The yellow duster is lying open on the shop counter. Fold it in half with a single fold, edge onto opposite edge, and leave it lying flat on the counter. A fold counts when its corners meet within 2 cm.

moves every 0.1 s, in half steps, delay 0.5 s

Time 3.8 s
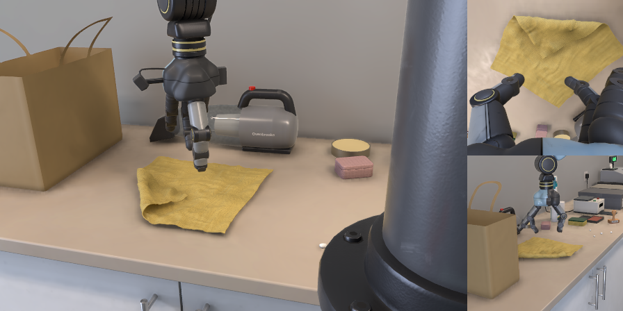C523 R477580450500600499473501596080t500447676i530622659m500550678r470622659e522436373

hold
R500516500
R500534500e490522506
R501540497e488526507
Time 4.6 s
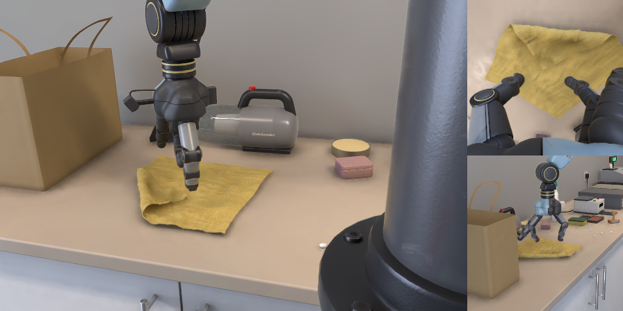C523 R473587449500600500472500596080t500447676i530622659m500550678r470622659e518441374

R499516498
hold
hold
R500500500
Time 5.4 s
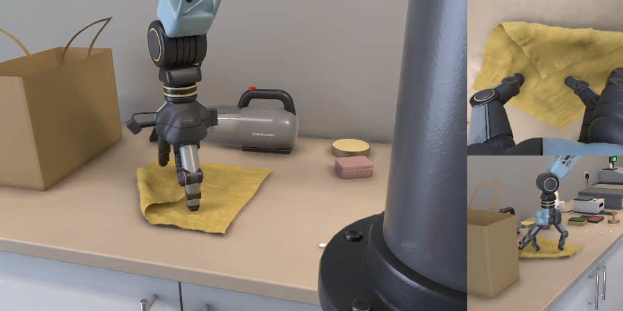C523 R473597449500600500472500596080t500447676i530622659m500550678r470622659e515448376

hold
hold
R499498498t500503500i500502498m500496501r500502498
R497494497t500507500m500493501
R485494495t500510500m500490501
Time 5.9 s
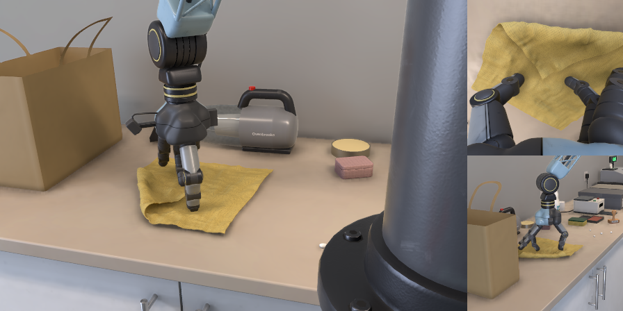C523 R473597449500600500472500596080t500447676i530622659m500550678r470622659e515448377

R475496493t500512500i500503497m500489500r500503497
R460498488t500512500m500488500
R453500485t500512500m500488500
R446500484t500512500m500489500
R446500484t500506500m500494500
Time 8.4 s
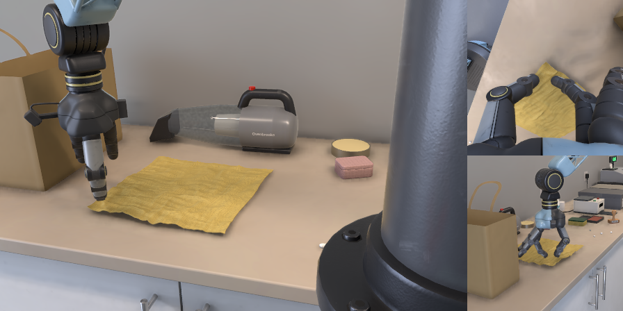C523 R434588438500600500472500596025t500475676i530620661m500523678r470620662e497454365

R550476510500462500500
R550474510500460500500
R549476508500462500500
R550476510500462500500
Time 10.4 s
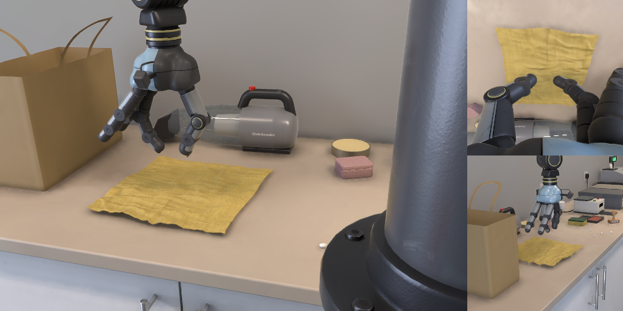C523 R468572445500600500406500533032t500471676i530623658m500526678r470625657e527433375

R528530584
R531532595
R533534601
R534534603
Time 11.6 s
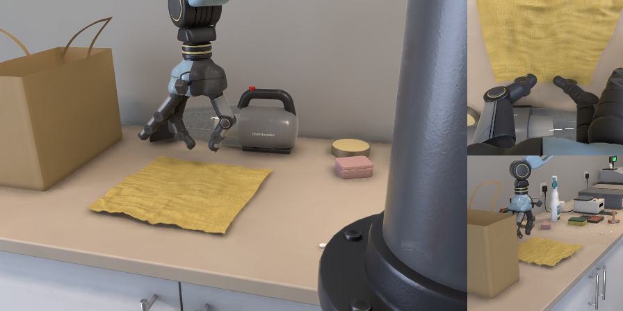C523 R480585481500600499406500533032t500471676i530623658m500526678r470625657e532463391

hold
R506518498
R509534496
R509542496
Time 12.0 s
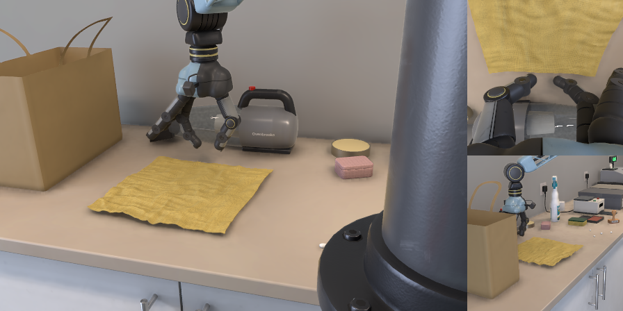C523 R482587487500600499406500533032t500471676i530623658m500526678r470625657e532474393

R506532500
R502524499
R502520499
R500520500
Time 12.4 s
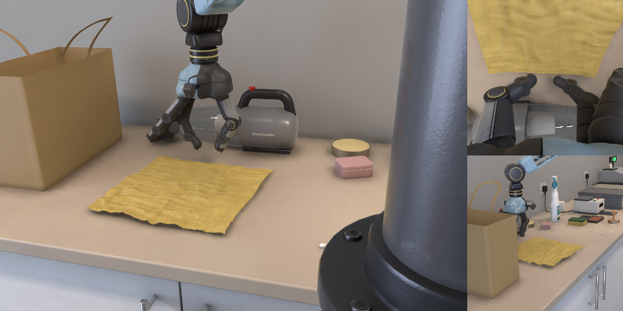C523 R482589487500600500406500533032t500471676i530623658m500526678r470625657e532474393

R500518500
hold
hold
hold
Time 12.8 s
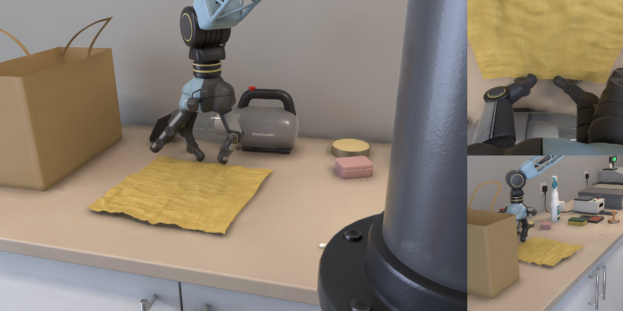C523 R483595487500600500406500533032t500471676i530623658m500526678r470625657e533478394

Rt500503500m500497500
Rt500505500m500496500
R500506500
Rm500496500
Rt500504500m500496500
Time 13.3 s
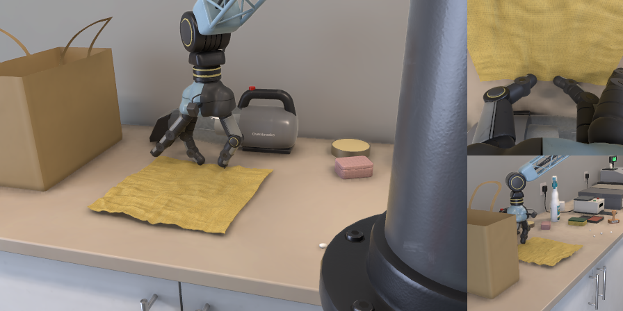C523 R483597487500600500406500533032t500472676i530623658m500526678r470625657e532480394

Rt500504500m500496500
Rt500504500m500496500
Rt500504500m500496500
R499506498t500504500m500496500
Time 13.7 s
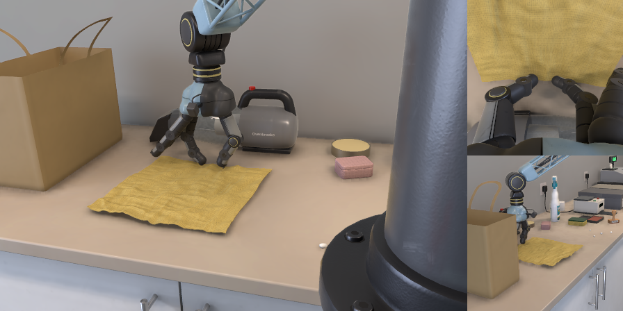C523 R483597487501600500406501533025t500475676i530623658m500523678r470625657e532480394

Rm500496500
Rt500504501m500496501
Rm500496501
Rt500504500m500496500
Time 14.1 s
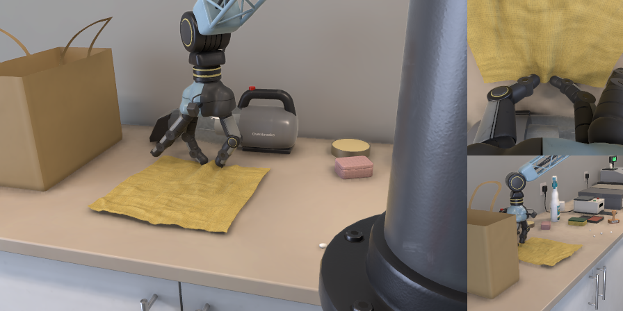C523 R483597487501600500406501533017t500478675i530623658m500519678r470625657e532480394

Rt500505500m500495500
Rt500505500m500495500
Rm500495500
Rt500504500m500495500
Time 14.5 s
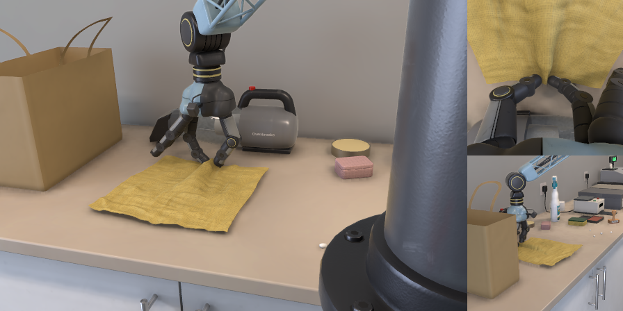C523 R483597487500600500406500533009t500482675i530623658m500514678r470625657e532480394

Rt500499500m500494500
R501504497t500504499i500501499m500494498r500499501
R501496497t500510496i500498501m500485493r500496504
R500484494t500516493i500494505m500478488r500493506
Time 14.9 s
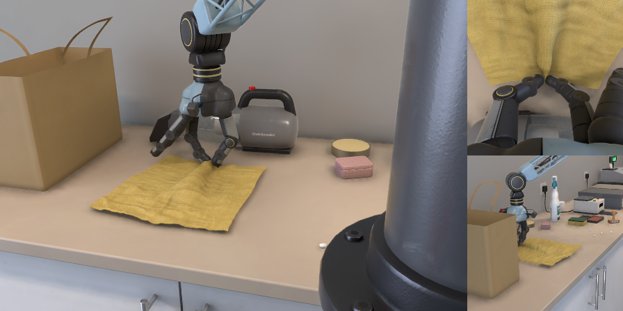C523 R483597487500600500406500533000t500486676i530623658m500510679r470625657e532480394

R499472492t500517493i500492507m500477488r500492507
R497462486i500493505r500490508
R495462483t500516493i500494504r500492506
R494468485i500495503
Ri500493504r500496503
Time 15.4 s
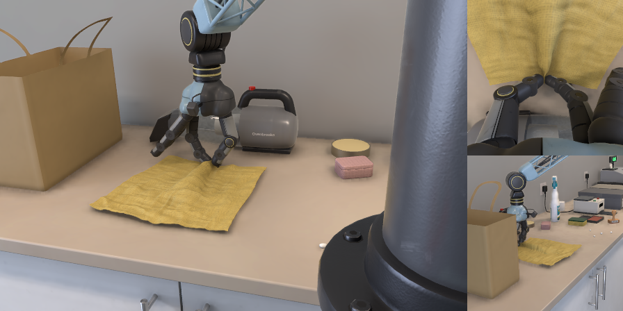C523 R483597487500600500406500533000t500486676i530620661m500508679r470623658e532479394

R501496497i500493504r500497502
Ri500492504
Ri500493504
Ri500494503
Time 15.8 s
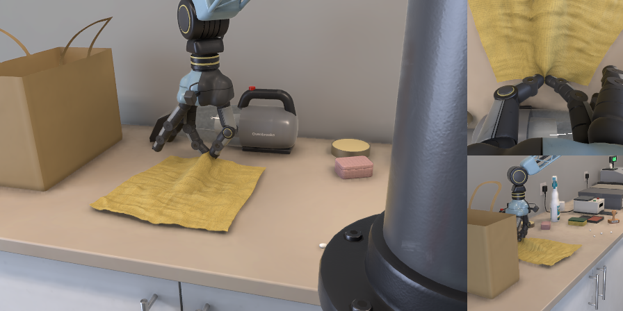C523 R482590484500600500406500533000t500486676i530611668m500508679r470612668e533471393

Ri500494503r500499500
hold
Ri500497501r500498501
R498490490504500498500i500498501r500495503
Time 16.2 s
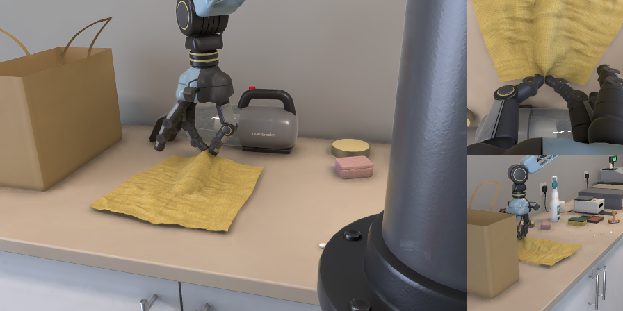C523 R482588484500600500406500533000t500486676i530602673m500508679r470608670e533469392

R492472475509502496500r500494503
R484460455514502497500r500496502
R479460439517502495500r500497501
R477476429517500493500r500496502
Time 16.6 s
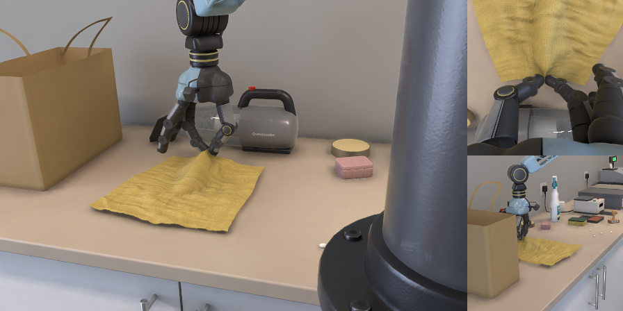C523 R482588483500600500406500533000t500486676i530596676m500508679r470606671e533469392

R474488426518500492500
R472498423520500492500r500496502
R475500424522500491500
R474504422522500491500
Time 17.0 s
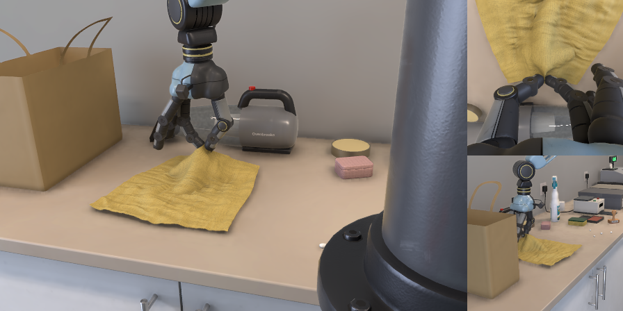C523 R480583478502600507406499534000t500486676i530595676m500508679r470601674e531459389

R475508424520500492500r500498500
R474514426520500490500
R475516430520500490500r500499500
R475520435520500492500e414502417
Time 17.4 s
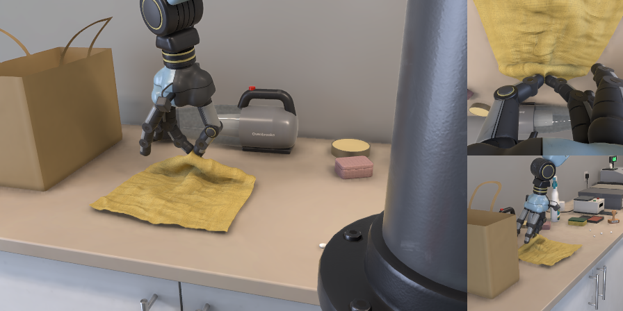C523 R475581463507598520406499534000t500486676i530595677m500508679r470597676e522442377

R481520443522500491500e417512420
R487522453524500490500e413524415
R485524459526500489500e405538405
R486526460526500489500e405550401
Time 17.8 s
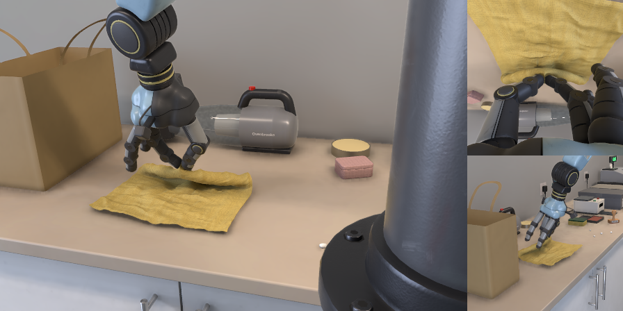C523 R470583449512593534406500534000t500486676i530595677m500508679r470594676e506434361

R488526466526500489500
R490524472524500490500
R492516480518500492500
hold
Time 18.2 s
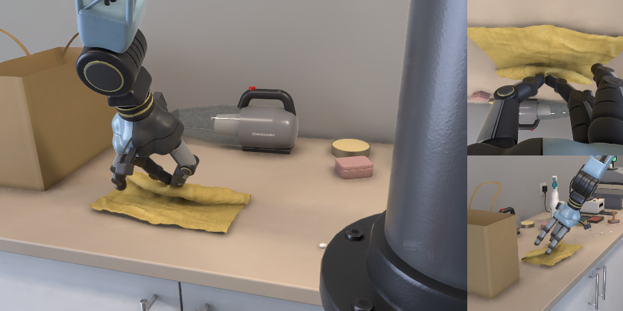C523 R467587440516587546406500534000t500486676i530595677m500508679r470595676e489436344

hold
hold
hold
hold
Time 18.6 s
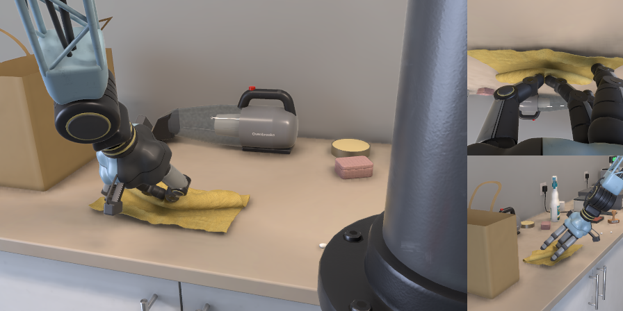C523 R464592432522576561406500534000t500486676i530595677m500508679r470595676e471446325

hold
hold
Rt500512494i500504498m500482490r500504498
Rt500500498i500516491m500498496r500517491
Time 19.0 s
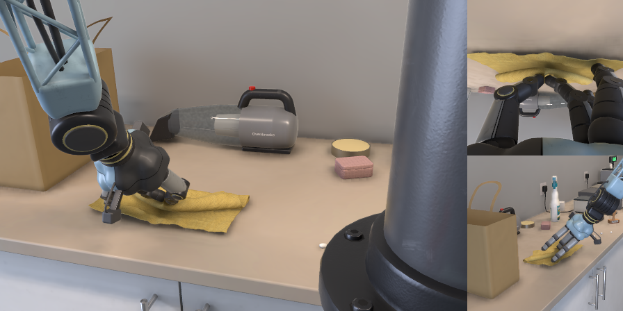C523 R464593432523574563406500534000t500486676i530595677m500508679r470595676e467450319

Rt500490500i500517491m500512499r500519489
Rt500487500i500524484m500516500r500522486
Rt500486501i500516489m500517501r500517487
Rt500492500i500511491m500509501r500511491
Rt500497500i500506495m500503500r500506495
hold
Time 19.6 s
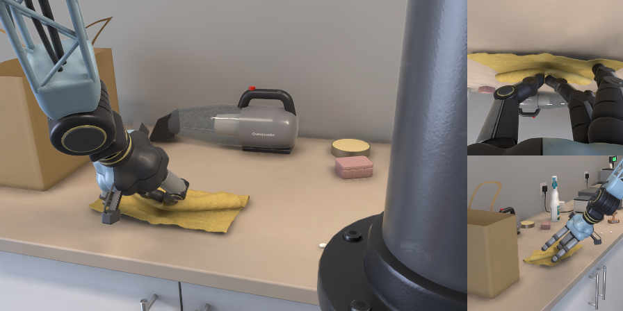C523 R463593432523574563406500534000t500486676i530599674m500509678r470599674e467450319

Ri500504496
Ri500502498
R502484499493500503500i500502498
R501464497481500506500i500503497
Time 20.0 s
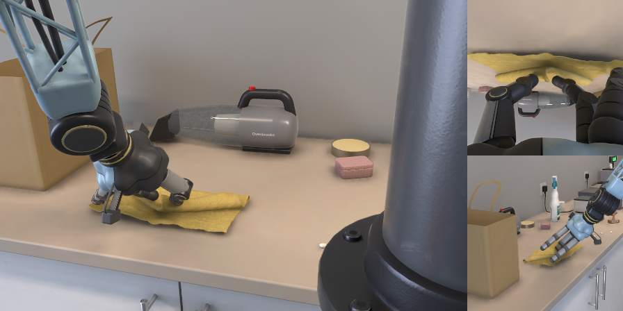C523 R463593432523574563406500534028t500474676i530622660m500525678r470622659e467450319

R503454507474502511500e593408594
R508458518470502512500e600422600
R506466526470500512500e600442600
R508468529472500510500e601454599
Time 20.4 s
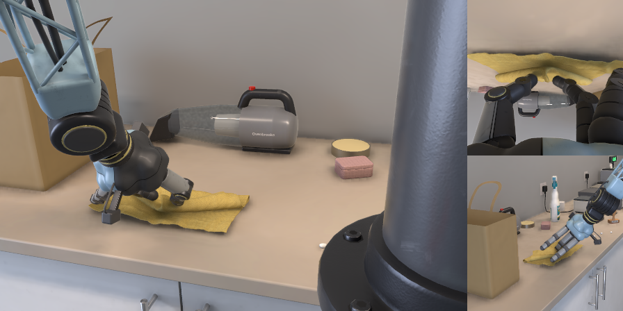C523 R463593432523574563406500534029t500473676i530623659m500525678r470625657e467450319

R513474538472502511500e599472598
R518480544472506511500e593486594
R521486550471510514500e586500588
R528492547475524517500e579510580
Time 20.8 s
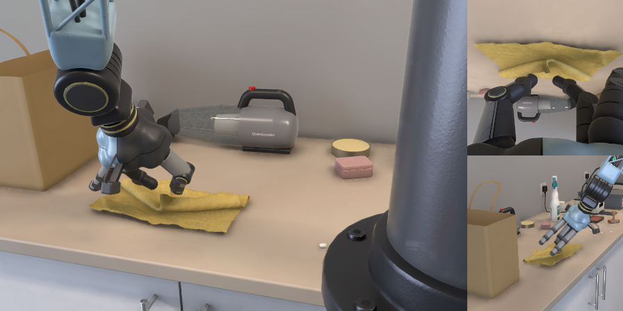C523 R464587432519582553406500534029t500473676i530622659m500525678r470625657e481436334

R539498542477538518500
R548504538479546517500
R558506535478548515500
R565512527480548515500
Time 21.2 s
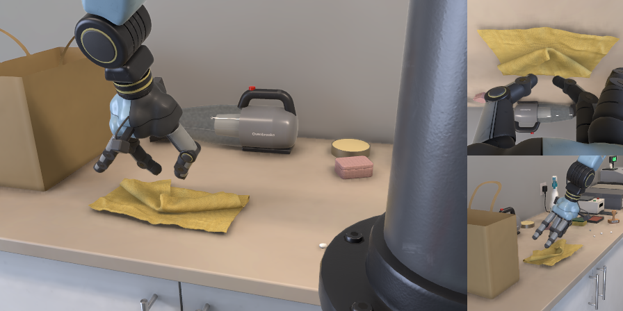C523 R466581439514593535407500536029t500473676i530622659m500525678r470625657e499430351

R567516520480544515500
R558518515484536513500
R544514512489526511500
R524508505
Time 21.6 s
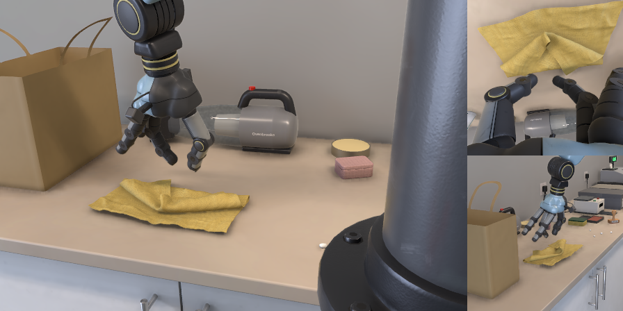C523 R472580446510598519415498552029t500473676i530622659m500525678r470625657e513433365

R508502499498504501500
hold
R499500498500500500500
hold
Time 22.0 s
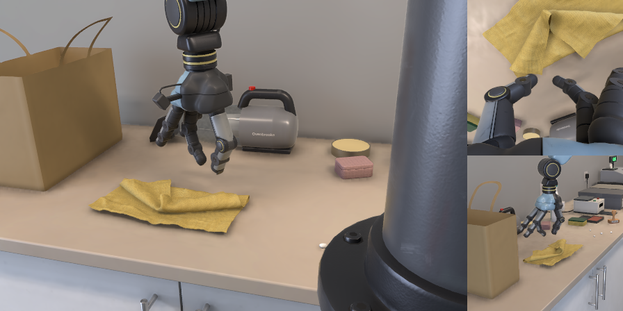C523 R485583452502600503438499578029t500473676i530622659m500525678r470625657e526436376

Rt500499500
R502500499500516500500m500501500
R505504496500544500500
R506506493500564500500
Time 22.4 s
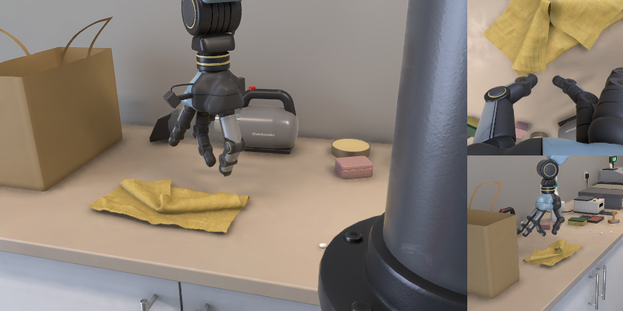C523 R488584452500600500442500582029t500473676i530622659m500525678r470625657e529437377

R508508492500570500500
R507508495500570500500
R506510498500568500500
R501520497500556500500
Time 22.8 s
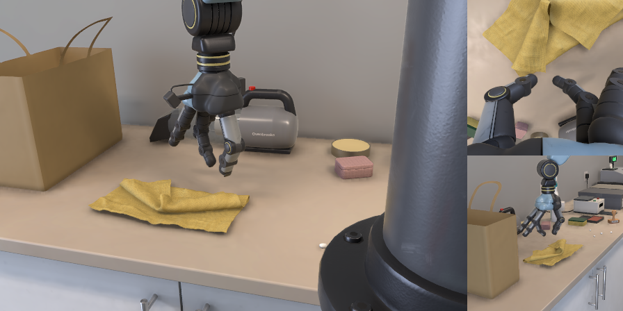C523 R488584452500600500443500582029t500473676i530622659m500525678r470625657e528437377

R501534497500536500500
R502540499500518500500
R502534499
R502526499
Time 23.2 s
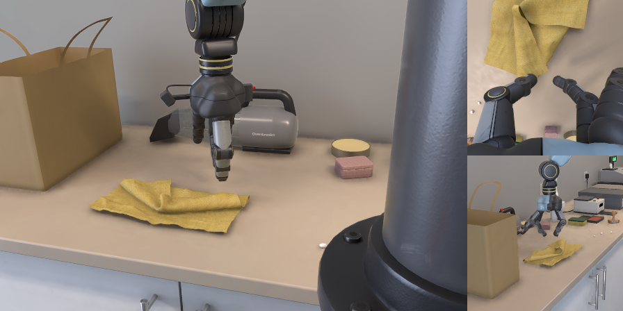C523 R490586451500600500488500599031t500472676i530622659m500526678r470625657e523437375

R500522500
R501516502
R500510500500500500500
hold
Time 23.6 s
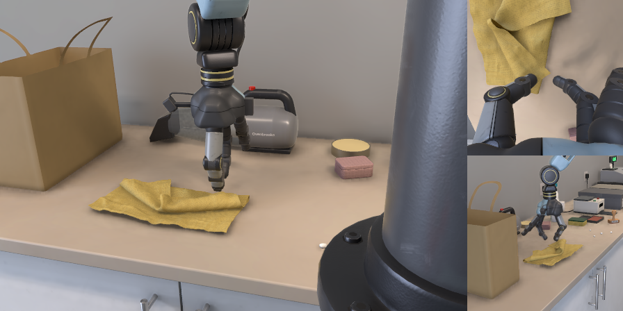C523 R490592451500600500517500598031t500472676i530622659m500526678r470625657e519441375

hold
Ri500502498
R500498496504500498500t500504500m500496500
R500498494508500499500t500505500m500495500
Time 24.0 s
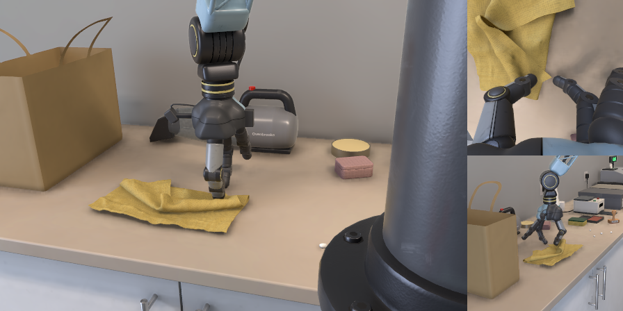C523 R490597451500600500518500598031t500472676i530622659m500526678r470625657e519444376

R498498490510500498500i500503497
R501498491510500498500t500505500m500495500
R499498492512500497500t500505500m500495500
R501498491512500497500m500495500
R500498489510500498500t500505500m500495500
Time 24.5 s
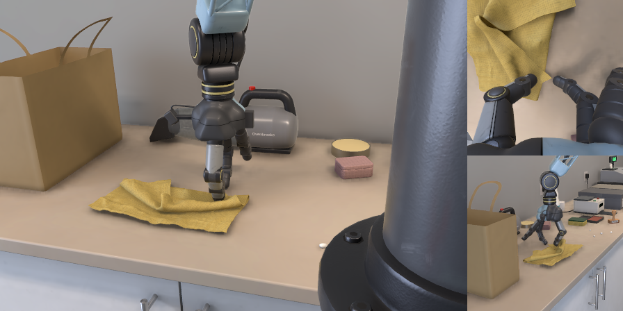C523 R490597451500600500518500598030t500472676i530622660m500525678r470625657e518444376

R499500492510500498500t500504500m500495500
R499500492510500498500t500504500m500495500
R498498490510500498500t500504500m500495500
R500500494t500504500m500495500
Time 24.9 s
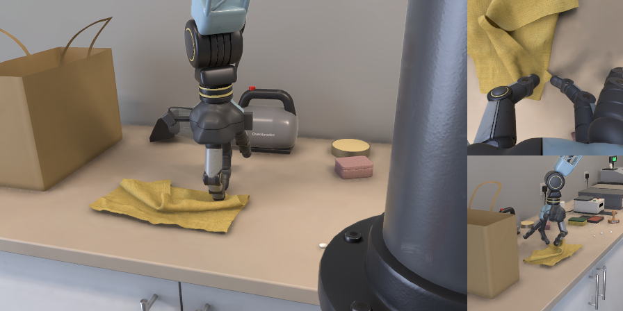C523 R490597449501600507518493598018t500478676i530621660m500519678r470625657e515441372

R500500496t500504500m500495500
R501494497t500504500m500495500
R500486496t500504501m500495500
R500476494492500501500t500504500m500494499
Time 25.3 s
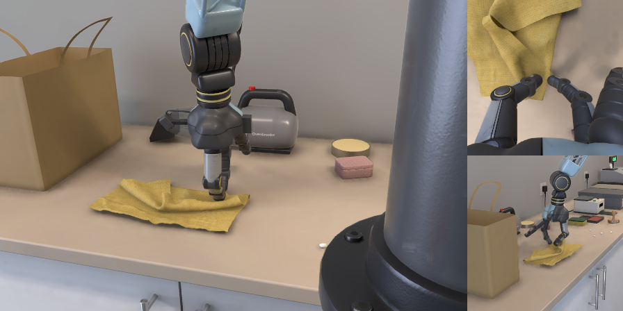C523 R489596447502599514518485597007t500483675i530621660m500514678r470625657e511438368

R501472491482500503500t500505500m500494499
R502470490476500504500t500507499
R506470489476500505500
R502480488483500505500t500506498i500503497m500490496r500499501
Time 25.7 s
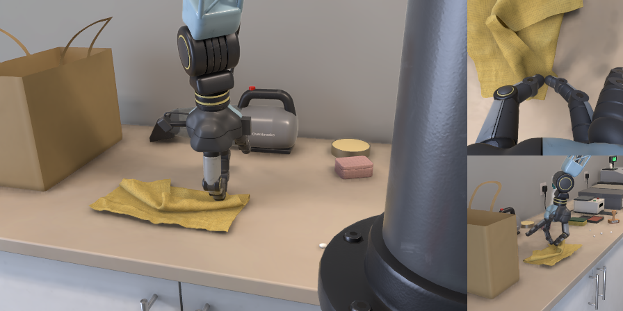C523 R489596447503599517518483597000t500487676i530621660m500509678r470625657e510437366

Rt500502499m500498498
hold
Rt500501498i500504496m500499498
Rt500501499
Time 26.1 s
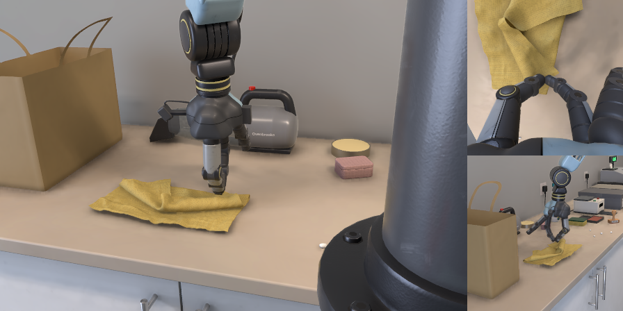C523 R489591445502600508518492598000t500489677i530621661m500508680r470625657e515435368

Rt500502498m500496498
Rt500504498i500504497m500493497r500498501
R502500499i500502498r500496503
Ri500499500r500494505
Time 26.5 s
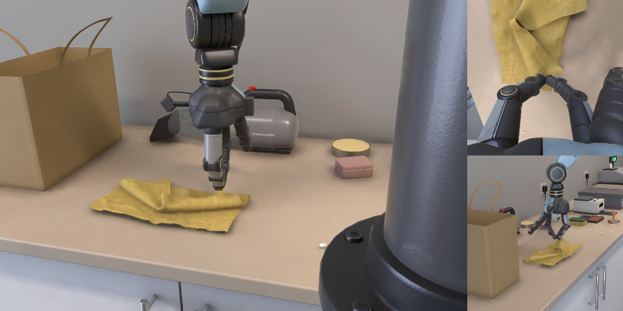C523 R489589443500600500518500598000t500490677i530620661m500509680r470624657e519434371

Ri500497502r500494505
Ri500493505r500493505
Ri500493505r500493505
Rt500503499i500493505
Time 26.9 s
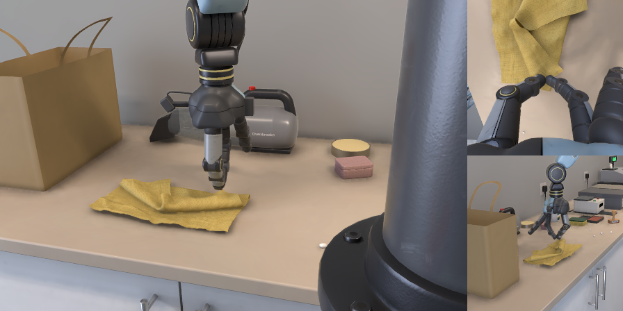C523 R490589443500600500518500598000t500490676i530619662m500510679r470624658e519434371

R502502510t500501499i500498502m500496498r500498501
R501506530497500499500t500493500i500505497m500505499r500505497
R502514540494502500500t500484500i500511492m500514500r500511492
R502524540494502500500t500482500i500511491m500517500r500511491
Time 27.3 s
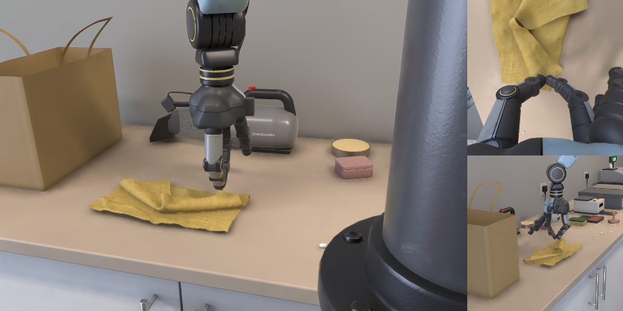C523 R490589443500600500518500598000t500490676i530618662m500509679r470616664e519434371

R504528526494502502500t500486500r500507494
R500526511t500493500m500507500
R499522503m500502500
R499522498
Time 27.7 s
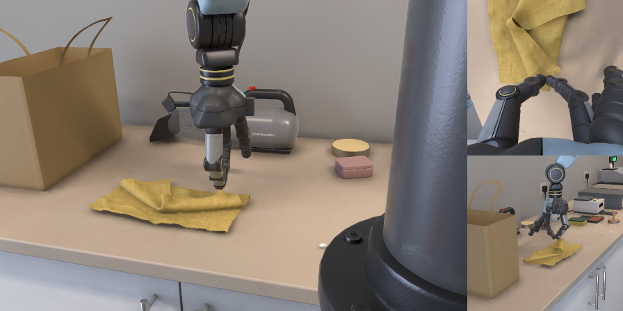C523 R490589445500600499518501598000t500489676i530614666m500510678r470613666e519436372

R502516499
Rt500501500m500499500
R502502499
hold
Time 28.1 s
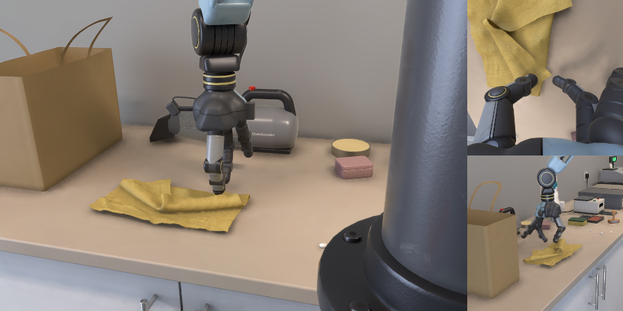C523 R490594451499600495519505598030t500472676i530623659m500526678r470624657e521444377

hold
R500502496t500504500m500497500
R500502494t500505500m500495500
R499502492t500505500
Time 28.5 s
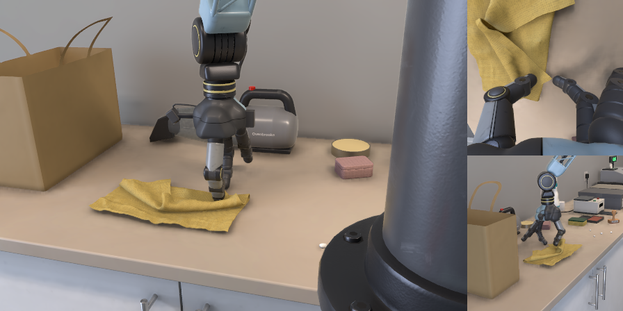C523 R490597451499600496519504598030t500472676i530623659m500525678r470625657e520446378

R499502492497500499500t500505500m500495500
R501502493t500505500m500495500
R501502493t500505500m500495500
R501500491502500499500t500505500m500495500
R499500492504500500500t500505500m500495500
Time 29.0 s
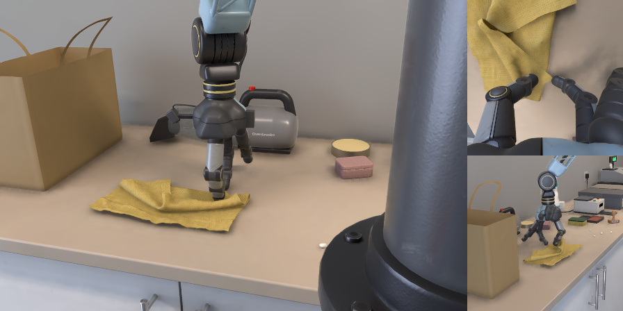C523 R490597451499600496519504598024t500475676i530623659m500522678r470625657e520446378

R499500492510500498500t500505500m500495500
R501500491514500497500t500505500m500495500
R498500490516500496500t500505500m500495500
R500498494514500497500t500505500m500495500
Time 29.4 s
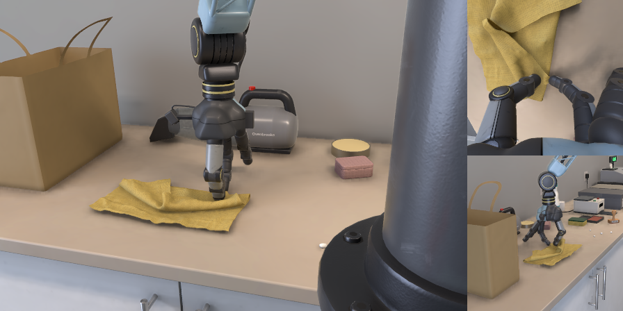C523 R490597449499600495519505598013t500480676i530623659m500517678r470625657e520446378

R500494496510500498500t500504500m500495500
R503488497t500505500m500494500
R501478493498500501500t500505500m500493499
R502468490492500501500t500506500
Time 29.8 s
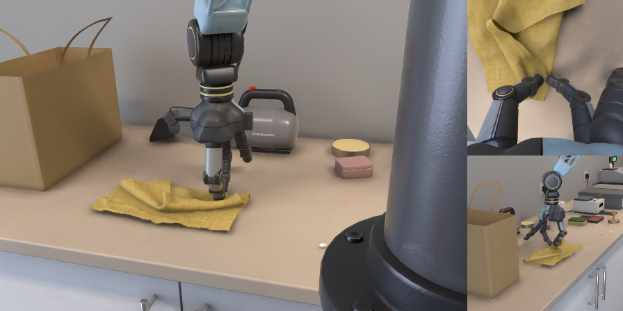C523 R489597448500600501519499598002t500486676i530623659m500511678r470625657e518443375

R501464487490500502500t500502499m500495498
R503468486490500502500t500508496i500500499m500486493r500498502
R502480488t500514493i500496503m500477489r500494505
Rt500517492i500493506m500473486r500492507
